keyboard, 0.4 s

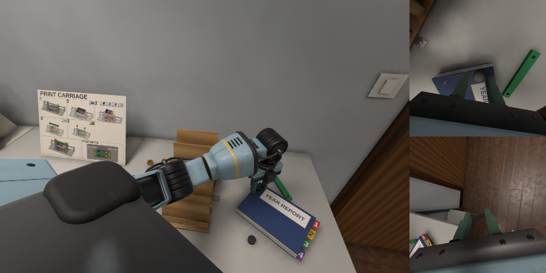R 471 523 -10, 37 87 33, 17 29 -94, 30. L 196 568 420, 0 100 -2, 94 1 35, 37. Base. Head 40 38. Camera 619, 0 62 78, 100 0 0

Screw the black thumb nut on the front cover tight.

L> d1 w3 x37
